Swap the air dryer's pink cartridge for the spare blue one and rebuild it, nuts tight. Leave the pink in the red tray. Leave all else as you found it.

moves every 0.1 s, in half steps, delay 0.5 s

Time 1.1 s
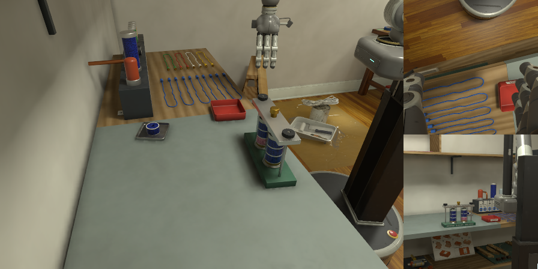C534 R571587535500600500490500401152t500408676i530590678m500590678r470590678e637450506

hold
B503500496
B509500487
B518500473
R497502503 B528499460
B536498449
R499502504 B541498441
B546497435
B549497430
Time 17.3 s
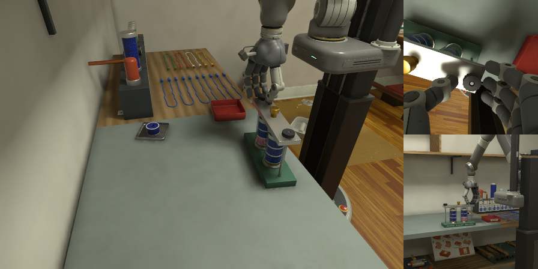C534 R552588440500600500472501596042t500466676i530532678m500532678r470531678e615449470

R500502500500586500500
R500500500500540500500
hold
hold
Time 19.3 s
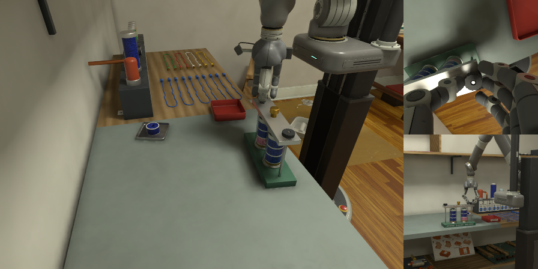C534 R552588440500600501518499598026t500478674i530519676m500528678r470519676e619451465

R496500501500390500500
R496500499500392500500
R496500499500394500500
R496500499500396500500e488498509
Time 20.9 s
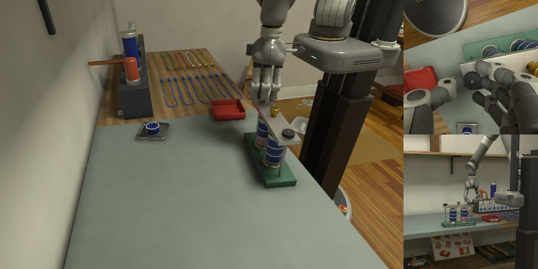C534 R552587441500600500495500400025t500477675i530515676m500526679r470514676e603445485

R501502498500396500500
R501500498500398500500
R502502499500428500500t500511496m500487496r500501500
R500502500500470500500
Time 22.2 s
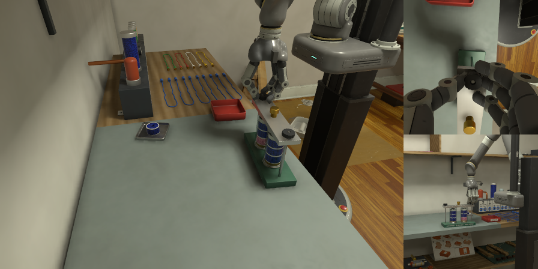C534 R551587440500600500599500511025t500478675i530515676m500527679r470514676e597446489

R500500500500598500500t500491500i500512502m500505499r500512502
R501500502500602500500t500495500m500501499r500510501
R501500502500602500500i500505501m500498499r500505501e517500485
R501500502500602500500
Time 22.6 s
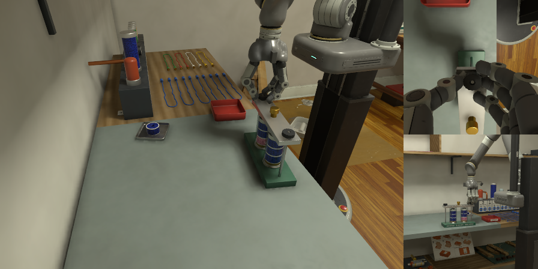C534 R551588440500600500600500503030t500475675i530517676m500528679r470516676e597446489

R502500499502602499500i500502500m500498500
R500500500502602499500r500501500
R500500500500602500500
R500498500500602500500
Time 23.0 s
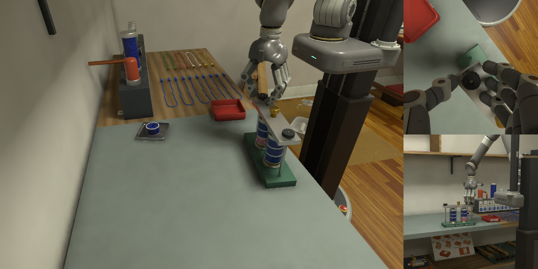C534 R551588441500600500579500439044t500467676i530528677m500534679r470529677e599446487

R501498502500600500500
R500500500500602500500
R502500499500606500500
R502500499500606500500e518502483
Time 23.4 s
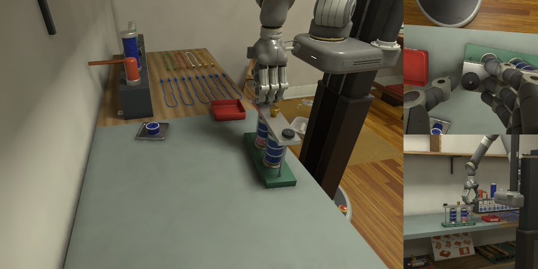C534 R552588441500600500513500401042t500467676i530531678m500532678r470531678e602446484

R500500500500606500500
R500500500500606500500
R500500500500606500500
R500500500500606500500
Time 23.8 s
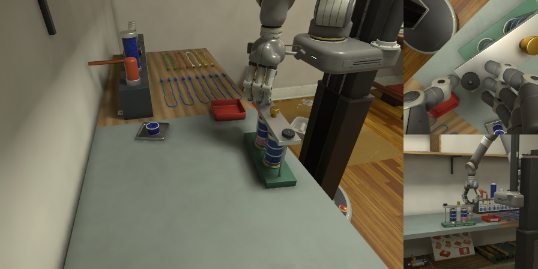C534 R552588441500600500439500421041t500467676i530531678m500532678r470531678e604446482

R499500498502606499500
R499500498502606499500e522508473
R499500498500610500500
R500500500501612502500
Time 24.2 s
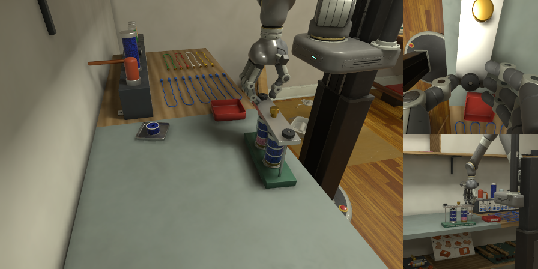C534 R552587441500600500400500491041t500467676i530531678m500532678r470531678e608446479

R501500502501612502500
R500500500500610500500
R500500500500612500500e531516461
R498502501500612500500
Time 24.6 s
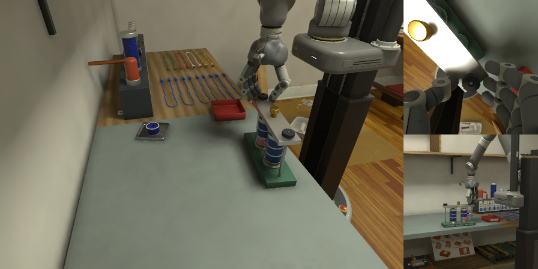C534 R552588440501600500425500567041t500467676i530531678m500532678r470531678e612448474

R500500500500612500500
R498500501500594500500
R498500501500548500500
R500500500500512500500
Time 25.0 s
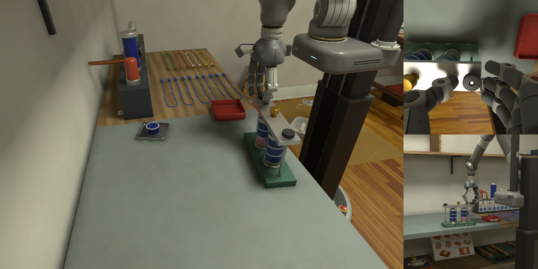C534 R552587440500600500502500600041t500467676i530531678m500532678r470531678e617450468

hold
hold
R500500500500496500500t500506500i500494500m500493500r500494500
R498500501500494500500t500511500i500489500m500488500r500488500
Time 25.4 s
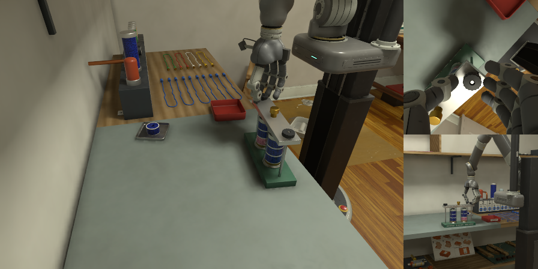C534 R551587440500600500574500567041t500467676i530531678m500532678r470531678e624454459

R498500501500482500500t500504500i500497500m500497500r500497500
R499500498500464500500t500502499m500499499
R499500498500432500500t500504498i500500499m500497498r500501499
R500500500500404500500t500510496i500496498m500493497r500496498
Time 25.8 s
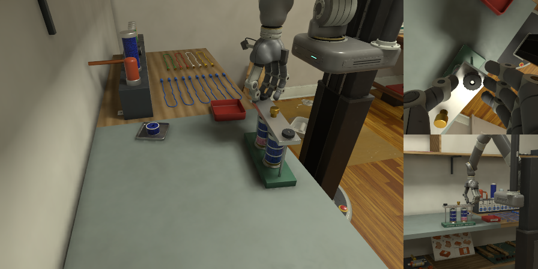C534 R552588440500600500578500563041t500467676i530531678m500532678r470531678e625455458

R500498500500392500500t500510496r500495498
R500498500500392500500t500510497i500494499m500490498r500494499
R500498500500392500500
R501498502498390501500m500489498r500497500
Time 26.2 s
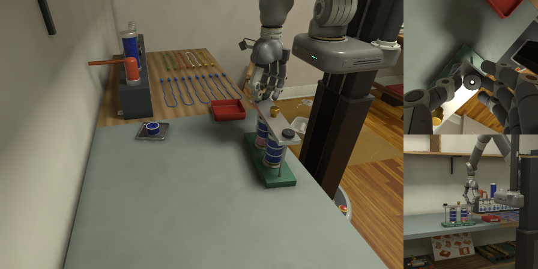C534 R552588440500600500567500574031t500473675i530526678m500528679r470526678e623454460

R501498502498390501500t500510497i500497500m500488497r500497500
R499498502500392500500
R498500501500392500500m500488497r500498500
R498500501500392500500t500511497i500499500
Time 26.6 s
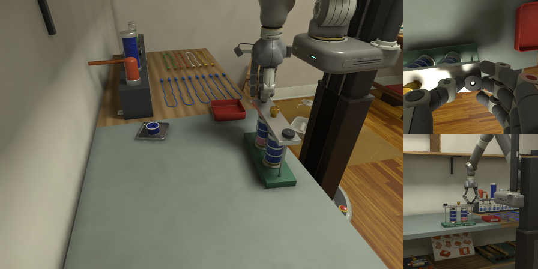C534 R552588440500600500496500600026t500478673i530522676m500527678r470521676e616450468

R497500503500392500500i500499500r500499500
R496500501500394500500t500512496m500488497r500499500e487498514
R496500501499396498500i500499500m500488497
R496500499499396498500
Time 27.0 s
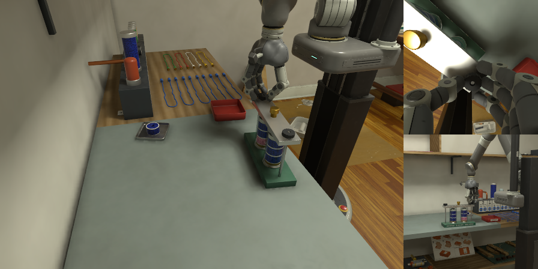C534 R552588440500600500423500564025t500478674i530518676m500527678r470517676e611447475

R496500499500396500500
R496500499498396501500
R496500499500398500500
R495500497500396500500
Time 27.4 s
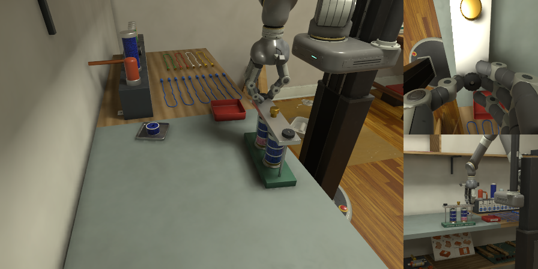C534 R553587441500600500401500487025t500478675i530516676m500526678r470516676e608446479

R497500497500396500500
R497500497500398500500e491502505
R497500497500396500500
R497500497500396500500
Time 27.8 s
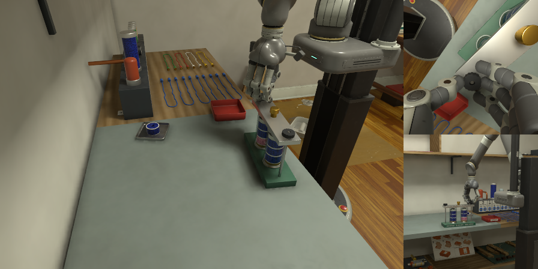C534 R552587441500600500441500419025t500477675i530516676m500526678r470516676e605446483

R497500497500396500500
R498502494500396500500t500513496i500499500m500487497r500499500
R499502496502396499500
R501500496502396499500
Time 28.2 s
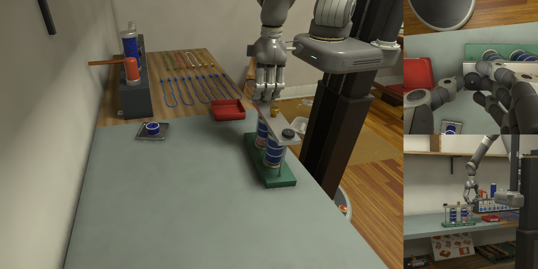C534 R552587441500600500516500401025t500478675i530516676m500526679r470516676e602445485

R501502496500396500500i500499500m500485496r500498500
R503502495499398498500e491502505
R503502497500408500500
R503502497500444500500t500510496r500501500
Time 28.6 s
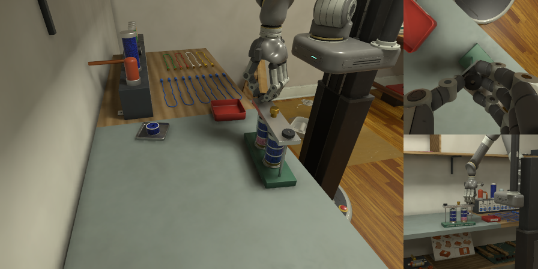C534 R551587441500600500582500443025t500478675i530516676m500527679r470516676e600445488

Rt500509497i500501500m500486496
R502502499t500508497
Rr500501501
Rt500505498m500490497r500501500
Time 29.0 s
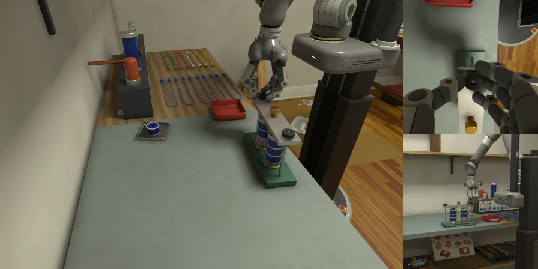C534 R551587441500600500598500519025t500479675i530515676m500527679r470514676e597446489

Rt500502500m500497500r500500499
R502502501500506500500t500499500m500501500r500500499
R502502501500514500500t500498500i500502500m500502500r500502500
R502502501500532500500t500497500i500504500m500503500r500504501
R502502501500564500500t500496500i500506501m500504500r500506501
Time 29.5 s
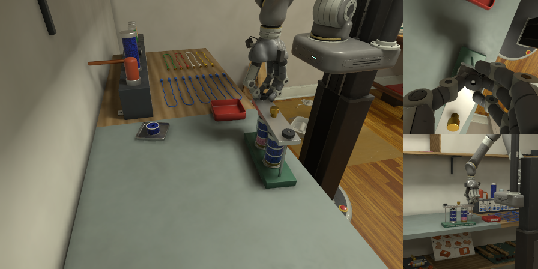C534 R551587440500600500590500543025t500479675i530515676m500527679r470515676e597446490

R501500502500592500500t500490500i500512501m500506499r500512501
R501500502500604500500t500489500i500511502m500502499r500512502
R501500502500604500500t500493500i500509501m500499499
R501500502500604500500t500498500r500505501
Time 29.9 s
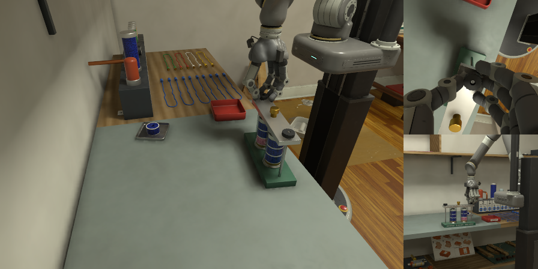C534 R551587440500600500594500535029t500476675i530516676m500529679r470516676e597446490

R500498500500606500500
R500500500500604500500
R500500500500604500500e514500484
R502500501500604500500
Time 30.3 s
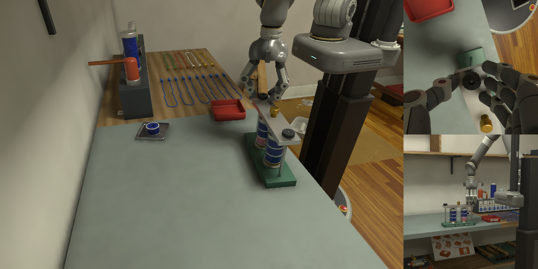C534 R551587441500600500595500467043t500467676i530528677m500533679r470528677e599446488

R502500499500604500500
R501500502500604500500
R501500502500604500500
R502500499500606500500
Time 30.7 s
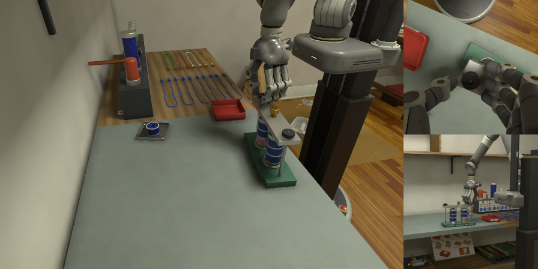C534 R551587441500600500542500409042t500466676i530531678m500532678r470531678e601446486

R502500499500604500500
R500500500500604500500e516502483
R500500500500604500500
R499498498500604500500
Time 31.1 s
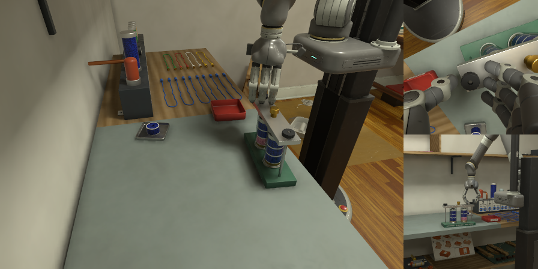C534 R552587441500600500464500407042t500466676i530531678m500532678r470531678e604446483

R499500498500606500500
R500500500500608500500
R500500500500608500500
R500500500500610500500e523506477
